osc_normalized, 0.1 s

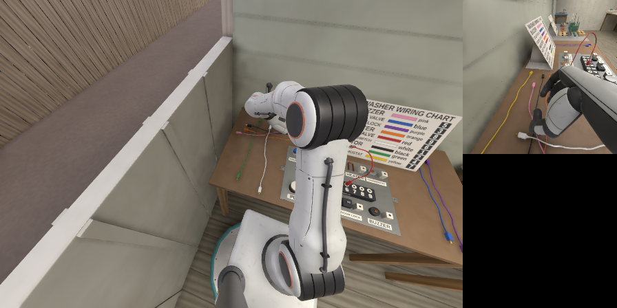R 707 145 124, 59 -1 -81, -3 -100 -1, 21, tips 24 36 154, 24 96 156, 9 62 105, -14 57 93, -31 55 85. Base. Head 22 56. Camera 7 184 751, 51 20 -83, 37 -93 0

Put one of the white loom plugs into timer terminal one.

[0.065, 0.102, -0.106, -0.002, 0.013, 0.040, 0.69, 0.000, 0.000, 0.000, 0.000, 0.000, 0.000, 0.000, 0.000, 0.000, 0.000, 0.000, 0.000, 0.000, 0.000, 0.000, 0.000, 0.000, 0.000, 0.000, 0.000]
